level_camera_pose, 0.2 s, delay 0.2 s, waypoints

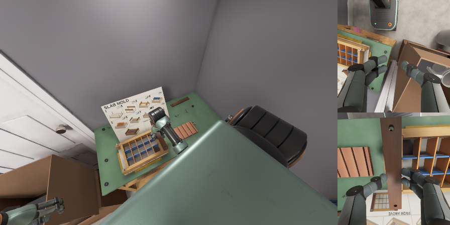R -63 713 336, -1 100 -1, -88 -2 -47, 28, tips 0 -22 144, 12 23 146, -12 22 146. L -419 546 -49, 11 99 8, -76 13 -64, 28, tips 0 23 145, 12 -22 146, -12 -22 146. Base. Camera 1687, 0 80 60, 100 0 0
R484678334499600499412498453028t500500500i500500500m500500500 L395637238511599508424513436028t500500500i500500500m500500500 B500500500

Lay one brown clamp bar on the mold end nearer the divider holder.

R484679334498600499412498453013t500519493i500485495m500485495 L396636238511599509424514436027 B500501500
